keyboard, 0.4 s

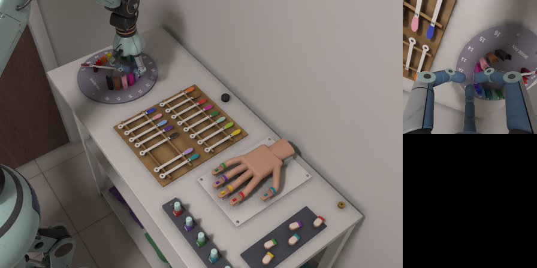R -208 940 1037, 1 100 1, -63 0 78, 19, tips 0 -17 132, 15 8 133, -15 9 133. Base. Camera 1829, 0 77 64, 100 0 0

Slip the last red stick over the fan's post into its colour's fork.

> d44 f5 s45 e36 j1
